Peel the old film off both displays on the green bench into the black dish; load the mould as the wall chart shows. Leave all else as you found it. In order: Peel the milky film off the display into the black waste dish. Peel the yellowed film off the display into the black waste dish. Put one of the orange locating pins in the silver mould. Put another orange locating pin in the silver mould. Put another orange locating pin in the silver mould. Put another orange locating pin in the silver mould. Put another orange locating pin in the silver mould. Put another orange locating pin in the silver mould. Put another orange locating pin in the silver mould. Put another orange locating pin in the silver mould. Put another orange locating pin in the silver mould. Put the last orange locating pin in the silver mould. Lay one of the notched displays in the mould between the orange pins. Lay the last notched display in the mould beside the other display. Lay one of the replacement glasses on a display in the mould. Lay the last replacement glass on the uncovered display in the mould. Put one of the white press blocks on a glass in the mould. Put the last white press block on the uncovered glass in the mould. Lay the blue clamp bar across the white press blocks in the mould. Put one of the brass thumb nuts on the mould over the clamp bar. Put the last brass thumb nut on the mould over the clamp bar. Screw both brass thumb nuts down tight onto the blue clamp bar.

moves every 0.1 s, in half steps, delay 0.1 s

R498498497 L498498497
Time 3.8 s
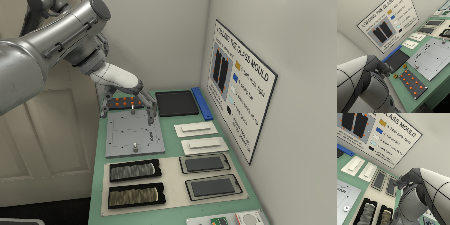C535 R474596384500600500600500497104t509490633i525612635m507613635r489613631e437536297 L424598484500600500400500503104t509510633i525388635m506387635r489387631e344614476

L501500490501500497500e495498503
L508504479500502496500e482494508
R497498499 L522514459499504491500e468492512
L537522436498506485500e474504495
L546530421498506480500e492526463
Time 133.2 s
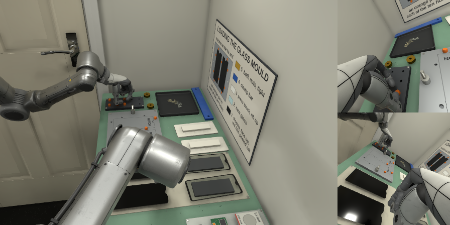C535 R496629361500599512502488599000t522547587i519551634m507547580r489544572e448585259 L456650476509600498428505431005t517465622i518434624m507453580r489457571e354640453

L497516499
L499510498
hold
Lt500500501
Lt500499500i500502499
Lt500498500i501504499m500500497r500500497
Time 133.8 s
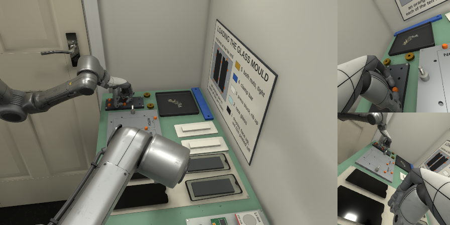C535 R496629361500599512502488599000t522547587i519551634m507547580r489544572e448585259 L455652476509600499428506431005t517465621i518434623m507453580r489457571e353640452

Lt500498500
Lt500498500m500500496r500500497
Lt500498500m500500497r500500497
Lt500498500i500501500m500500497r500500497
Lm500500497r500499497
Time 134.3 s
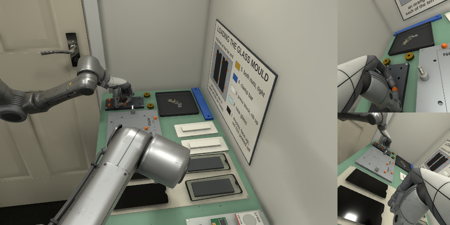C535 R496629361500599512502488599000t522547587i519551634m507547580r489544572e448585259 L455652476509600499428505431002t518463621i519437622m507453575r489457566e353640452

Lm500500497
Lr500499499
L499498498
L499492498
L500490500m500500501
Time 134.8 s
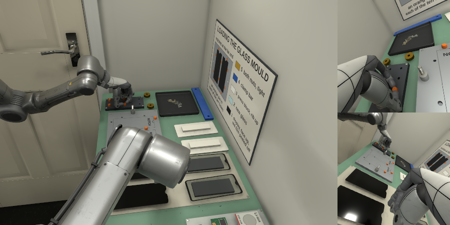C535 R496629361500599512502488599000t522547587i519551634m507547580r489544572e448585259 L456652476509600498428505431001t518463621i519437623m507453572r489455564e353640452

L498488501r500500501
Lm500500502
hold
Lr500500501
hold
L499496498m500500501
L497488499t500500501
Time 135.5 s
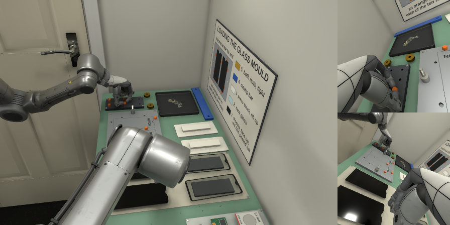C535 R496629361500599512502488599000t522547587i519551634m507547580r489544572e448585259 L456650476509600499428505431001t518463621i519437623m507453574r489455566e354640452

L497476499
L499456498500506500500t500499500
L505442492500512500500r500500501
L528448477500516500500t500498499
L552462455500520500500
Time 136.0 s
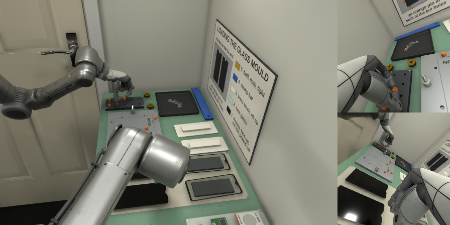C535 R496629361500599512502488599000t522547587i519551634m507547580r489544572e448585259 L457641475509600498424506435001t518463622i519437623m507453574r489455566e359638456

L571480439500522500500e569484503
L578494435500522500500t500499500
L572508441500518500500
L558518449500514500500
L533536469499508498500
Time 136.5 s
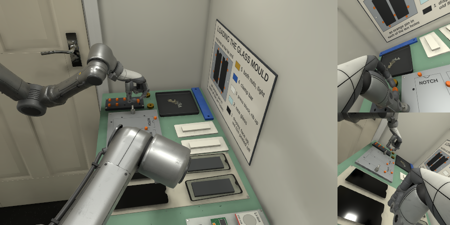C535 R496629361500599512502488599000t522547587i519551634m507547580r489544572e448585259 L475639460507600497414505450001t518463622i519437623m507453574r489455567e375635454

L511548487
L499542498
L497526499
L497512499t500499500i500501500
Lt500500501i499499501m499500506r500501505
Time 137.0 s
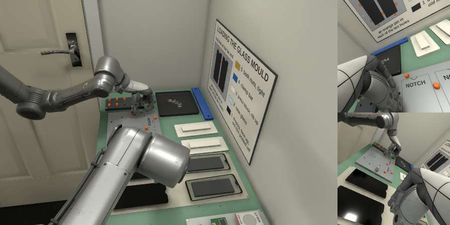C535 R496629361500599512502488599000t522547587i519551634m507547580r489544572e447585258 L478648457508600496413505452000t518462622i519438623m507453574r489455567e372637451

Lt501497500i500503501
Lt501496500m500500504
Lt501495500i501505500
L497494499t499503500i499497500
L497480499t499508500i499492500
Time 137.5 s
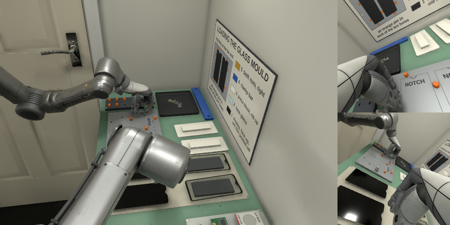C535 R496629361500599512502488599000t522547587i519551634m507547580r489544572e448585258 L478648457508600496413505452000t518457622i519441624m507453580r489456571e372637451

L497462499
L492444495503500501500
L489438493508502502500
L488456491518508508500
L488480488528510511500
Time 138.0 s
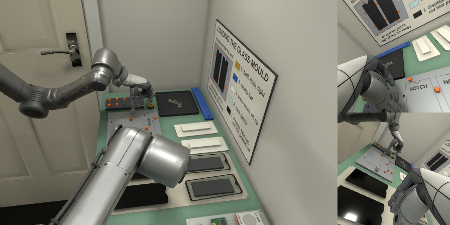C535 R496629361500599512502488599000t522547587i519551634m507547580r489544572e447585259 L476637456507600500412507453006t517465622i518432624m507453580r489456572e376634454

L490490487533512513500
L488494488535512512500
L486498488535512512500
L485498486535512512500
L486498488533512513500
